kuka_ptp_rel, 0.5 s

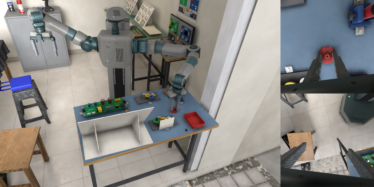R joints -2 121 28 110 -52 100 -148, 405 -446 343, 0 0 -100, 0 100 0, 128. L joints 110 69 -119 101 -85 79 -127, 551 496 18, 0 0 -100, -40 92 0, 32. Torso joints 576. Base. Camera 1703 266 1013, -80 -2 -60, -5 100 3

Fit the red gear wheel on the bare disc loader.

L: PTP_REL {A1 -0.05, A2 -0.07, A3 0.05, A4 -0.07, A5 0.07, A6 0.05, A7 -0.50}
L: GRIP(0.1)
